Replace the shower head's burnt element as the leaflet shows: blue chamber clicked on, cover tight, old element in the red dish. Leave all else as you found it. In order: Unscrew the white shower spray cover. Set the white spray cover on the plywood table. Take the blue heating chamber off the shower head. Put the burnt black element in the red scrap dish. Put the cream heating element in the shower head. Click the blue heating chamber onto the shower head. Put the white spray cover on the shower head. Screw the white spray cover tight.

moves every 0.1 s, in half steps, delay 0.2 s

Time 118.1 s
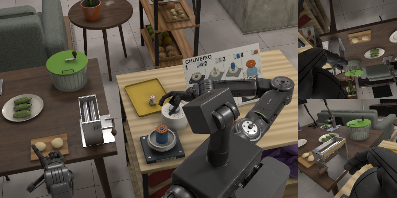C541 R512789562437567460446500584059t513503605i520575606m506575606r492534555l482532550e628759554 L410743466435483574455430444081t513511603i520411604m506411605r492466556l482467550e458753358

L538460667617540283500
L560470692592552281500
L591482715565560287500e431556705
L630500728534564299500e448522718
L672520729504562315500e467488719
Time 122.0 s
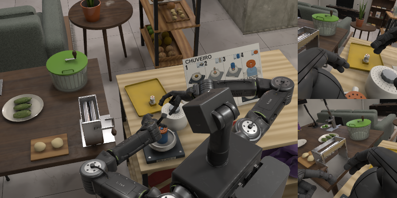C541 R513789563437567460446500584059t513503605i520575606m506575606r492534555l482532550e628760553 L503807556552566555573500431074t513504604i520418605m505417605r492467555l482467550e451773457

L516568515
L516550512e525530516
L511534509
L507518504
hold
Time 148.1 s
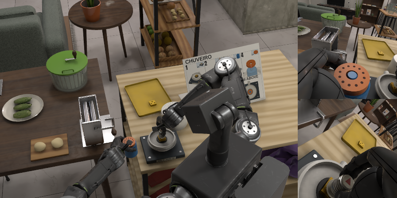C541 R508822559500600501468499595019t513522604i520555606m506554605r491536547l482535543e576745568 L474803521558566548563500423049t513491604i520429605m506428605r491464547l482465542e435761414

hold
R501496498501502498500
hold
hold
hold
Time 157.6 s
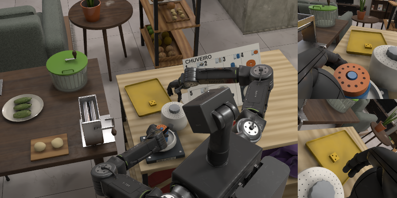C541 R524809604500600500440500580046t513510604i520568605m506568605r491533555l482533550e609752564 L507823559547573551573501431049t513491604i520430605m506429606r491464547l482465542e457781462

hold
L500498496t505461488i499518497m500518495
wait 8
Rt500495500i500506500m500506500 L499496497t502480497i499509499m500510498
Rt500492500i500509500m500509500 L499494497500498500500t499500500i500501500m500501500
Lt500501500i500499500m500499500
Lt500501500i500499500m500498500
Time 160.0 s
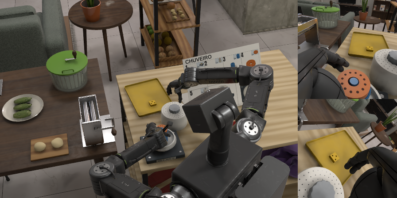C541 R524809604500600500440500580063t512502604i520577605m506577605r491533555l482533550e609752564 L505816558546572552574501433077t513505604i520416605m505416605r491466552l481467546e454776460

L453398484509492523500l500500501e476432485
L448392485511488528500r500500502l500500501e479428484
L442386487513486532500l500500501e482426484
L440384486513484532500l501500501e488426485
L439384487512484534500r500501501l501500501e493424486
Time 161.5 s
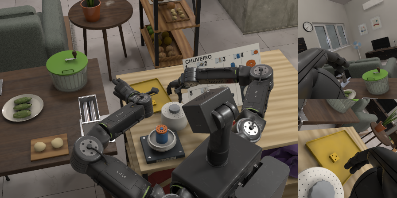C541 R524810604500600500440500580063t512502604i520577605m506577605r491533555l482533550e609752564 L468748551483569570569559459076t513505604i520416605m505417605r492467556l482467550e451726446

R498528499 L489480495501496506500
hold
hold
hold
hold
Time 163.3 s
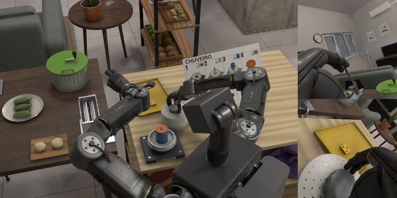C541 R523827604500600500439500579059t512503604i520575605m506576605r492534556l482533550e606756565 L464740550475567570567564462076t513505604i520416605m505417605r492467556l482467550e451724445

R501500498t500503500i500498500m500497500
Rt500509500i500492500m500492500
R502500497500498500500t500513500i500488500m500488500
R500494496t500512500i500488500m500488500
R500472496t501507500i500498500m500498500l500500499
R499444497t502525495i499491498m499492497r500500498l500500498
R499406494t504541487i498483496m499484494l501500498
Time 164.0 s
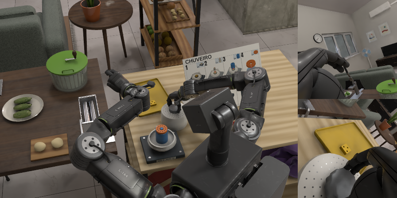C541 R523827604500600500439500579046t512509605i520567606m506567606r492534556l482533550e606756565 L464740550475567570567564462076t513505604i520416605m505417605r492467556l482467550e451724445

R498384492t504543484i498479495m499480493r500500497l501500498
R496386483500494500500t504543482i498475494m499477492l501500498
R493408477500484500500r500500498
R493438477500470500500i498474494m500476492r500500498l500500498
R495462482500460500500r500500498
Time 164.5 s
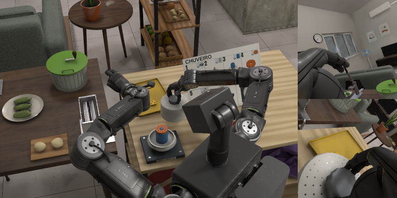C541 R523808602500600500437500578043t513513604i520569605m504568605r492534552l483533547e610753563 L464740550475567570567564462076t513505604i520416605m505417605r492467556l482467550e451724445

R494476487500454500500
R496482488500452500500t504542483i498475494m499477492r500500498l500501498
R497484486500450500500t504542484i498476495m499478493r500500498
R497484486502450501500t504541485i498477495
R496484483502452501500
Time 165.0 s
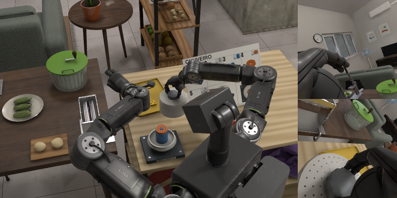C541 R522801599500600500417500556043t512512604i520568605m505568605r492534550l482533545e612753563 L464740550475567570567564462076t513505604i520416605m505417605r492467556l482467550e451724445

R496484483500452500500t504540485m500479493r500501499l500501499e494490501
R495482482500452500500m500479494
R493482481500452500500t504539486i498478495
R494484480500452500500r500501499l500501499
R494484480500450500500
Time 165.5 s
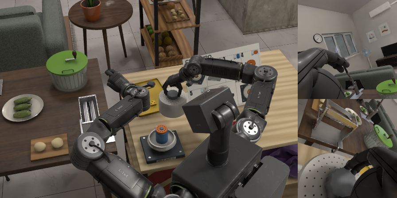C541 R521798597500600500403500523043t512512604i520568605m505568605r492534548l482535543e612752563 L464740550475567570567564462076t513505604i520416605m505417605r492467556l482467550e451724445

R492484479500450500500
R492484476500450500500
R492484476500452500500
R493484474500452500500
R493484474500452500500
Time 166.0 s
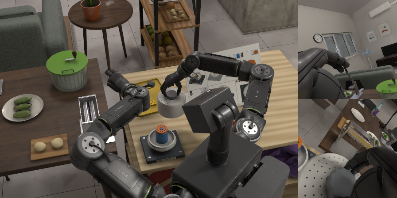C541 R519795593500600500401500487043t512512604i520568605m505568605r492535547l482535543e608751564 L464740550475567570567564462076t513505604i520416605m505417605r492467556l482467550e451724445

R491484473500452500500
R489486472500452500500
R491484470500452500500e460486510
R491484470500452500500
R490484467500450500500
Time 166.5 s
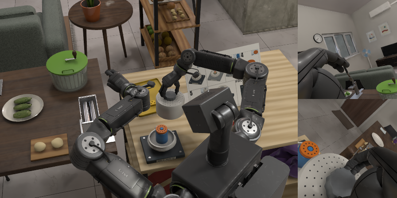C541 R517792588500600500412500453043t512512604i520568605m505568605r492535547l482535543e601750566 L464740550475567570567564462076t513505604i520416605m505417605r492467556l482467550e451724445

R489486465500450500500
R487488461500452500500
R485488457500452500500e457474504
R482488453501452498500e453452499
R482488446501452498500e451440495
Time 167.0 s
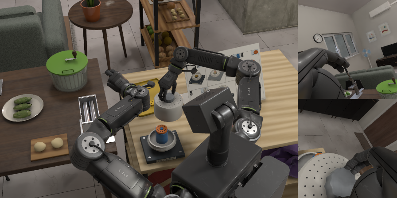C541 R515789581499600500434499425043t512512604i520568605m505568605r492535547l482535543e594748568 L464740550475567570567564462076t513505604i520416605m505417605r492467556l482467550e451724445

R479492437501452498500e448442493
R472500421500454500500e449456494
R467510410500456500500e451472495
R473530423500456500500
R482550446500456500500
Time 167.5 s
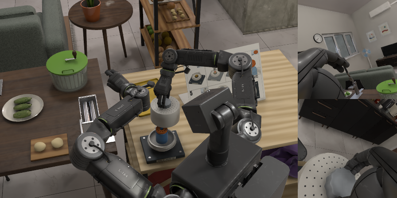C541 R510789568500600500464500407043t512512604i520568605m505568605r492535547l482535543e584737566 L464740550475567570567564462076t513505604i520416605m505417605r492467556l482467550e451724445

R492568471500454500500e443518504
R498576489500454500500e439508499
R500568496500460500500e443504497
R500550496500470500500e454498494
R500528496500482500500 L500498496
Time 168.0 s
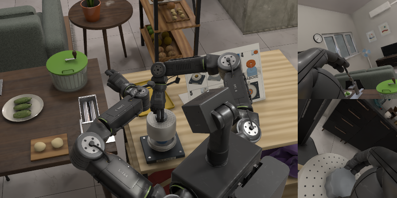C541 R507801560500600500496500400043t512512604i520568605m505568605r492535547l482535543e573739567 L464740550475567570567564462076t513505604i520416605m505417605r492467556l482467550e451724445

hold
hold
hold
hold
hold
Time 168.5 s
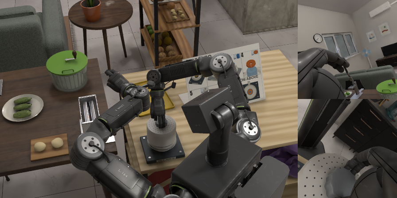C541 R507806560500600500507500400043t512512604i520568605m505568605r492535547l482535543e570739566 L464740550475567570567564462076t513505604i520416605m505417605r492467556l482467550e451724445

R501504498503500499500
R501508498
R501512498
R500514496
R500514496
R502512494
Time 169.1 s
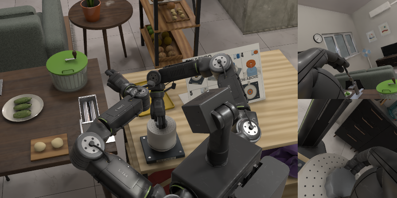C541 R507808560500600501507501400043t512512604i520568605m505568605r492535547l482535543e570739566 L464740550475567570567564462076t513505604i520416605m505417605r492467556l482467550e451724445

R500508496
R501504498499506502500
R501502498500524500500
R499502497500550500500e547528511
R499502497500580500500t504538487m500480494r499501500e579544515
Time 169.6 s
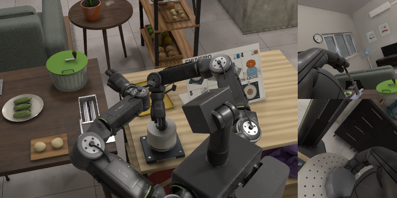C541 R507810560500600500503500400043t512512604i520568605m505568605r492535547l482535543e570740567 L464740550475567570567564462076t513505604i520416605m505417605r492467556l482467550e451724445

R501502498499604502500e604550512
R501502498499618502500
R501502498499624502500
R501502498499626502500e590510489
R499502497499626502500t506537487i497480496m499481494e584516487
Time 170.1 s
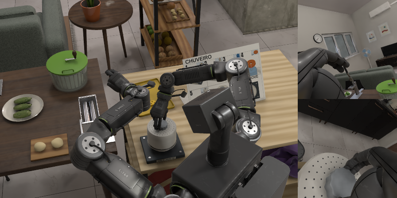C541 R507810560501600501438501422043t511512604i521567605m507568605r491536547l482535543e589747568 L464740550475567570567564462076t513505604i520416605m505417605r492467556l482467550e451724445

R499502497499626502500e567520488
R499502497501626503500t506537488
R500500496501624503500t506539487i497479496
R499500494501624503500t505540486m498480494
R499500494501626503500i498478495
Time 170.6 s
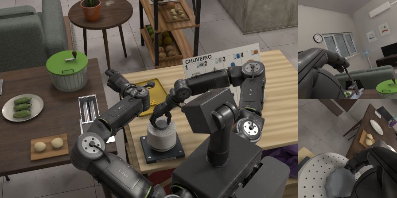C541 R507810560502600500400502502043t512511604i520568605m507567605r491536547l481535543e602749566 L464740550475567570567564462076t513505604i520416605m505417605r492467556l482467550e451724445

R498500496502626504500e435488513
R498500496502626504500t506541485e410476514
R498500496502626501500e383458508
R496500495502626501500e360420493
R498500496503622499500e342388468
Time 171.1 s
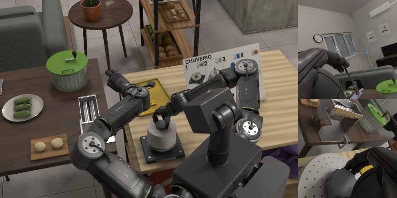C541 R507810560500600499440501580043t511512604i520567605m505567605r491536547l481535543e590746568 L464740550475567570567564462076t513505604i520416605m505417605r492467556l482467550e451724445

R498498499503606499500e361386454
R500498500504582498500e391412452
R500498500503552499500
Rt509540486
hold
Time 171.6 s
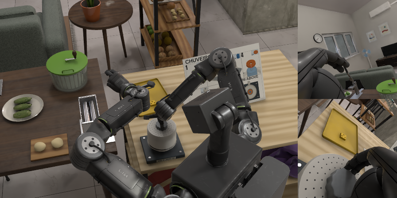C541 R507810559500600500505500600043t510512604i520567605m505568605r491536547l481535543e566727561 L464740550475567570567564463076t513505604i520416605m505417605r492467556l482467550e451724445

hold
hold
hold
R499498497
hold
hold
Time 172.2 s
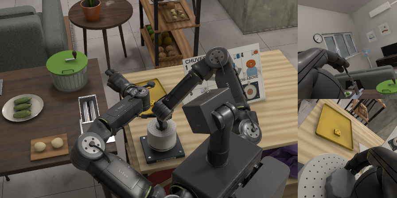C541 R508810559500600500509500600043t512511604i519567605m505567605r491536547l481535543e564726561 L464740550475567570567564462076t513505604i520416605m505417605r492467556l482467550e451724445

hold
R498498499t504526494i498487498m500488497
Rt501504500i500498500m500498500e491490492
R497498498500498500500t500499500i500501500m500501500
R497498498501494498500t500499500i500502500m500502500e489480488
R498498499501476498500t500499500i500502500m500502500e508484495
R499498497500452500500t501499500i500502500m500502500
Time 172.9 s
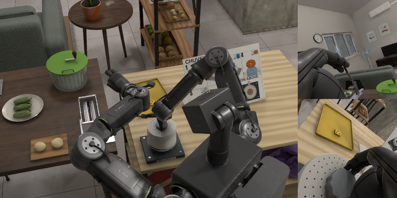C541 R507810560500600500508500600048t512509604i519569605m505569605r491536547l481535543e564725560 L464740550475567570567564462076t513505604i520416605m505417605r492467556l482467550e451724445

R502498497500420500500t501492499i500507500m500506500r500500501l500499502e574516521
R502498497499396502500m500506500r501497503l500499503e617556539
R504500498500380500500t500496500i501503500m500504500r500498505l501498505e645596545
R504500498501376503500t500501501i501499500m501500500r500499503l500499502e651618535
R503498499501374503500m500499500r500500502l501498503e640620518
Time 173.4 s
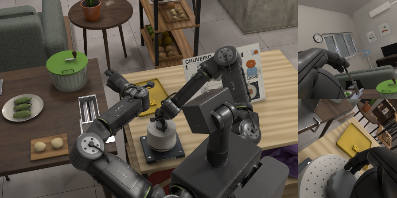C541 R507810559501600499453501588062t512501604i519576605m505575605r492534550l482534546e580730564 L464740550475567570567564462076t513505604i520416605m505417605r492467556l482467550e451724445

R502498501501376503500t500502500m500499500r500500502l501499502e618606504
R503496502501374503500l501500503
R503498502501374503500t500501500r500500502l500500501
R501496503500374504500r500500502l500500501
R497496501500376504500l500500501
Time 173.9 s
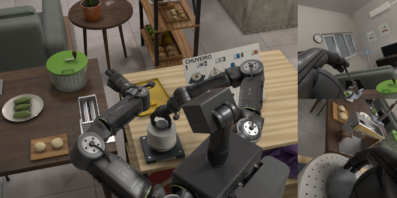C541 R508811559503600500401503516058t512504604i520574605m505575605r492534554l482533549e602748566 L464740550475567570567564462076t513505604i520416605m505417605r492467556l482467550e451724445

R496496500498376503500
R497496498498374503500
R498496496496374502500e421514516
R499496494496374502500e406504513
R499496494497374501500
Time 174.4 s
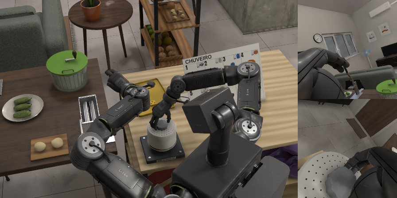C541 R507811560501600502427502432057t512504605i520574605m505575605r492534555l482533550e594751568 L464740550475567570567564462076t513505604i520416605m505417605r492467556l482467550e451724445

R497496493498378499500e386492503
R497498493498394499500e388458493
R499498494499418497500e400428481
R501496498501452498500e431434482
hold
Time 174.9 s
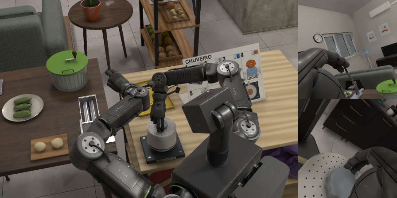C541 R507811559499600499500499400057t512504605i520574605m505575605r492534555l482533550e573746568 L464740550475567570567564462076t513505604i520416605m505417605r492467556l482467550e451724445

hold
hold
hold
hold
Rt500505500i500494500m500494500
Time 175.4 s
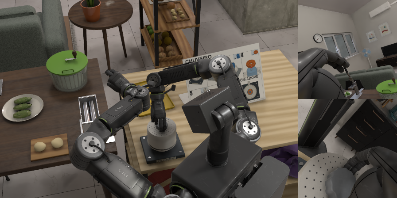C541 R507810560500600500510500400057t512504605i520574605m505575605r492534555l482533550e569741567 L464740550475567570567564462076t513505604i520416605m505417605r492467556l482467550e451724445

Rt500510500i500488500m500489500
Rt500511500i500488500m500488500
R501498498500504500500t500506500i500499500m500499500
R501498498500524500500t501515498i499493499m500493498r500500499l500500499
R501500498500550500500t503532492i498485497m500485495r500500498l500500498e545514507
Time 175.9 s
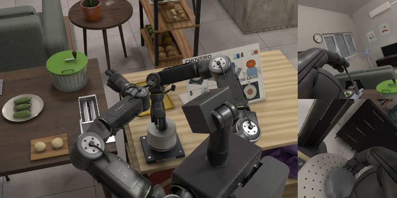C541 R507810559500600500509500400046t512510605i521568606m505568606r492534555l482533550e569741567 L464740550475567570567564462076t513505604i520416605m505417605r492467556l482467550e451724445

R501500498500582500500t505542484i497477495m500478492l501500498e578530512
R501498498500604500500t505541485r500500498l501500498e600544511
R501498498500618500500t506543483i497475494m499476492r500500498l501501498
R501498498501624503500r500500498
R499498497501626503500r500500498l500500498e595512489
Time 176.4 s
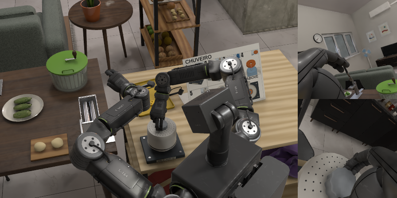C541 R507810560501600501454501411043t511512605i521568605m505568605r492534552l483533547e585746569 L464740550475567570567564462076t513505604i520416605m505417605r492467556l482467550e451724445

R499498497501626503500e587514487
R500498496499626502500t506541484i497476495m500478493r500500498l500500498e570520488
R500498496498626503500t505539485i497477495m500479493r500500498
R499498494500626504500t505538486i497478495r500501498l500501498
R499498494501624503500t505537487m499480494r500501498
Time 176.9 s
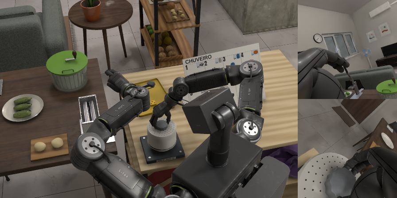C541 R507811560502600500402502483043t512512605i521568605m505567605r492534550l482533545e601749566 L464740550475567570567564462076t513505604i520416605m505417605r492467556l482467550e451724445

R498498496501626503500i497479496
R498498496502626501500t506537488r500501499l500501499
R498498496502628501500e408480515
R498498496502628501500e385454509
R496500495503626499500e355414493
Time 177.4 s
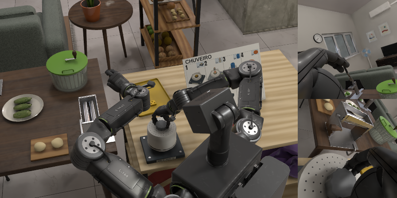C541 R507811560500600499426501567043t511511605i521567605m504567605r492535547l482535543e595748568 L464740550475567570567564462076t513505604i520416605m505417605r492467556l482467550e451724445

R498498496504622498500t507536488i498480496m500481495r499501499e344380469
R498498499504606498500e357384453
R500496500504584498500e390412453
R500496500504552498500i497480496
Rt509536488m501481494
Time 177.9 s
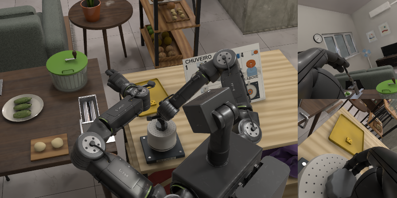C541 R507811559499600499498501600043t510512604i521567605m504567605r491536547l482535543e568729563 L464740550475567570567564462076t513505604i520416605m505417605r492467556l482467550e451724445

hold
hold
hold
Rt507538487
R499498497500500500500
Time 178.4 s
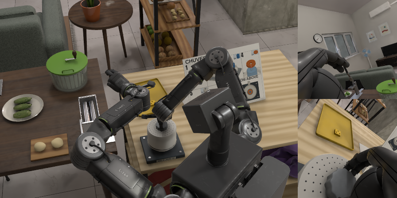C541 R507811560499600500509500600043t512511604i520567605m505567605r491536547l482535543e564727561 L464740550475567570567564462076t513505604i520416605m505417605r492467556l482467550e451724445

hold
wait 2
Rt505524495i499487498m500488497
R497498498500500496500t501504500i500498500m500498500e487488491
Rt500499500i500501500m500501500e484482488
R497498498502494497500t500499500i500502500m500501500
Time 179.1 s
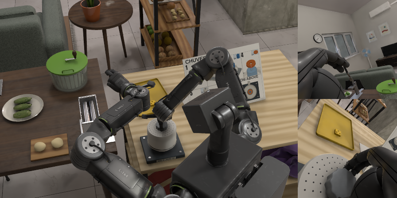C541 R507811560499600500509500600044t512510605i520568605m504567605r491536547l482535543e564726561 L464740550475567570567564462076t513505604i520416605m505417605r492467556l482467550e451724445

R499498497501476498500t501499500i500502500m500502500e508486495
R501498498501450498500t501498500i500502500m500502500
R503498499500420500500t501492499i500507500m501507500r500499502l500499502e574510519
R502498497498396499500m501507500r500499503l500499503e616554538
R502498497500382500500t501497500i500503500m501504500r501497504l501498505e645594545
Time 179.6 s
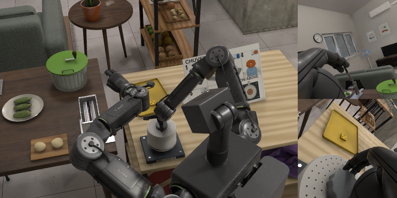C541 R507811560500600500485500599053t512506604i520572605m504572606r491536547l482535543e568724560 L464740550475567570567564462076t513505604i520416605m505417605r492467556l482467550e451724445

R502498497500376500500i500499500m500499500r500499505e654618537
R504500500502374501500t500502501l500500503e645618519
R503498502501374503500t500502500r500501503l500500501e615602502
R503498502501374503500r500500502l500500501
R501496503501374503500r500500502
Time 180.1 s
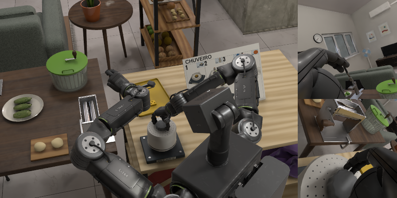C541 R507811559502600499414502551058t512503605i520574605m505574606r491534553l482533548e597745567 L464740550475567570567564462076t513505604i520416605m505417605r492467556l482467550e451724445

R499496502500376504500l501500501e514526500
R498496503500376504500
R497498501498374503500
R498496499496374502500
R498496496496372502500
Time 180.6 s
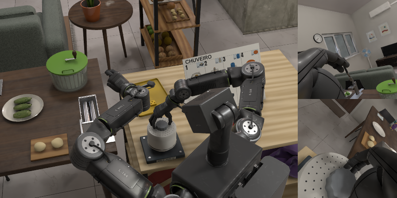C541 R508811560502600502407502463057t513504604i520574605m505574606r491534555l482533550e600751567 L464740550475567570567564462076t513505604i520416605m505417605r492467556l482467550e451724445

R497496493497374501500e406506513
R497496493497374501500
R497496493498378499500e385480502
R500498493498394499500e388450493
R500498496499418497500e399426483
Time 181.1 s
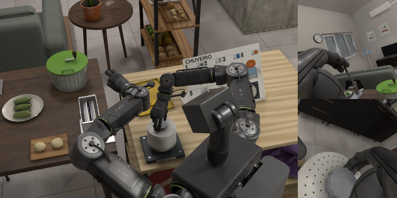C541 R507811560499600501473500404057t513504604i520574605m505574606r491534555l482533550e582753569 L464740550475567570567564462076t513505604i520416605m505417605r492467556l482467550e451724445

R501496498501452498500e431432482
R501494498501478498500
hold
hold
hold
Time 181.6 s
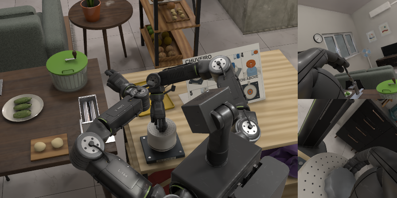C541 R507811560500600500510500401057t513504604i520574606m505574606r491534555l482533550e569742567 L464740550475567570567564463076t513505604i520416605m505417605r492467556l482467550e451724445

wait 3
R502500497
R502500497
hold
hold
Rt500504501i500498500m500497500
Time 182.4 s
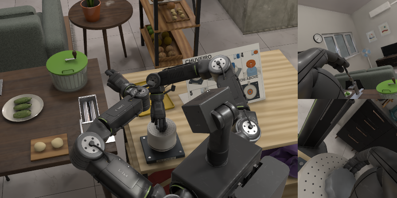C541 R507811560500600500510500401057t513504604i520574605m505574606r491534555l482533550e569742567 L464740550475567570567564462076t513505604i520416605m505417605r492467556l482467550e451724445

Rt500509501i500492500m500492500
Rt500512500i500489500m500488500
R500498496500506500500i500489500m500489500
R500498496500526500500t500505499i499497499m500496498
R501498498500550500500t502523495i498490498m500490496r500500498l500500499e542514508
R500500500500580500500t504540488i498483497m500483494l500500498e576528511
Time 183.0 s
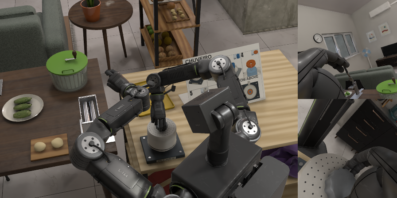C541 R507811559500600500506500400046t512509605i521567606m505567606r491534555l482533550e570742567 L464740550475567570567564462076t513505604i520416605m505417605r492467556l482467550e451724445

R501498498500604500500t505543485i498480496m500480493r500500497e601538510
R502498497502618501500t506544483i498476494m499476492l501500498e609534503
R502498497501624503500r500500498l501500498
R502498497501626503500i497476494r500500498e595514489
R501498498501626503500r500500498l500500498e580510487
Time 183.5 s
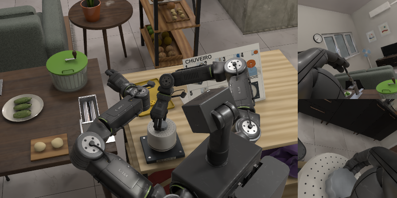C541 R507811560501600501439502421043t511511604i521567605m505567605r492534552l483533547e589747568 L464740550475567570567564462076t513505604i520416605m505417605r492467556l482467550e451724445

R500498496499626502500e562510488
R500498496501624503500t507541485i497477495m500477493r500500498l500500498e549514491
R500498496501624503500t507539486i497478495m500478493r500501498
R500498496501626503500t507538487m501479494l500501499
R499498494501626503500i498479496r500501498l500501499
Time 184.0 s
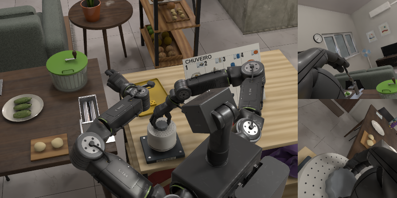C541 R507811560502600500400502500043t511512605i520567605m504567605r492534549l482533544e602750566 L464740550475567570567564462076t513505604i520416605m505417605r492467556l482467550e451724445

R499498494502626504500
R499498494503626502500e409480516
R499498494502628501500t506537488r500501499l500501499e380454509
R497500493501626498500e351412492
R498500496504622498500e338378468
